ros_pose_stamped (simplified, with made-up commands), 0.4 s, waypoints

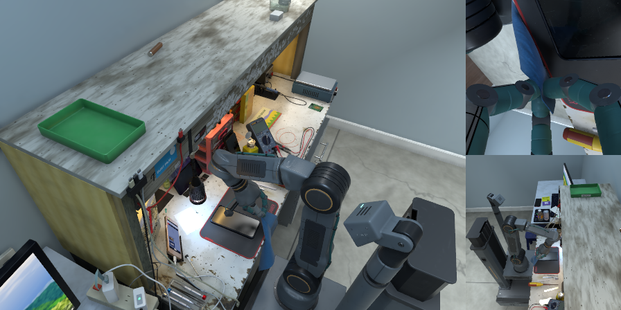R 258 -76 809, -53 -17 -83, 59 -77 -22, 0, tips 0 -8 144, 7 3 142, -5 0 142. Camera 93 568 1689, 30 -67 -68, -89 -45 4
pose: {position: {x: 0.2583, y: -0.0763, z: 0.8092}, orientation: {x: -0.896, y: -0.336, z: 0.290, w: 0.015}}
gripper: {position: 0.0000}
thumb: {thumb_x: 0.0000, thumb_y: -0.0077, thumb_z: 0.1442}
index: {index_x: 0.0073, index_y: 0.0033, index_z: 0.1416}
middle: {middle_x: -0.0046, middle_y: 0.0000, middle_z: 0.1420}

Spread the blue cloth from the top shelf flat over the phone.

pose: {position: {x: 0.2406, y: -0.1517, z: 0.8076}, orientation: {x: -0.846, y: -0.384, z: 0.368, w: -0.038}}
gripper: {position: 0.0310}
thumb: {thumb_x: 0.0000, thumb_y: 0.0181, thumb_z: 0.1243}
index: {index_x: -0.0200, index_y: -0.0117, index_z: 0.1162}
middle: {middle_x: 0.0258, middle_y: -0.0148, middle_z: 0.1130}
